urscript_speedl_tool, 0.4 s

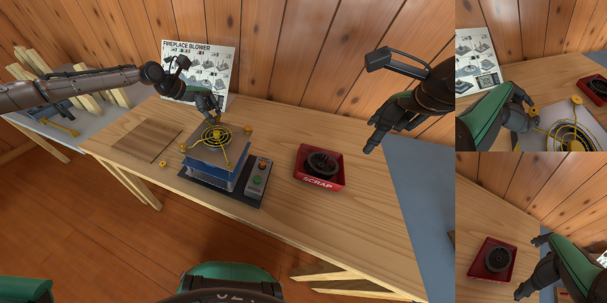R 348 253 272, 0 100 0, 63 0 78, 96, tips 15 -12 123, 23 106 124, 6 106 126, -10 40 66, -22 39 60. L -45 316 435, 50 82 -28, -42 -5 -90, 11, tips 16 -29 125, 15 -65 126, 7 -43 67, -10 -41 60, -21 -40 54. Base. Head 4 41. Camera 481, -1 75 66, 100 1 0

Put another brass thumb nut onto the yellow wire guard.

speedl(in_tool([0.000, 0.000, 0.000, 0.00, 0.00, 0.00]), a=5) # right
rq_move(0) # right
set_thumb([0.000, 0.000, 0.000]) # right
set_index([0.000, 0.000, 0.000]) # right
set_middle([0.000, 0.000, 0.000]) # right
set_ring([0.000, 0.000, 0.000]) # right
set_little([0.000, 0.000, 0.000]) # right
speedl(in_tool([0.026, 0.004, -0.037, 0.00, 0.00, 0.00]), a=5) # left
rq_move(255) # left
set_thumb([0.000, 0.000, 0.000]) # left
set_index([0.000, 0.000, 0.000]) # left
set_middle([0.000, 0.000, 0.000]) # left
set_ring([0.000, 0.000, 0.000]) # left
set_little([0.000, 0.000, 0.000]) # left
set_base([0.000, 0.000, 0.000])
set_head([0.00, 0.00])
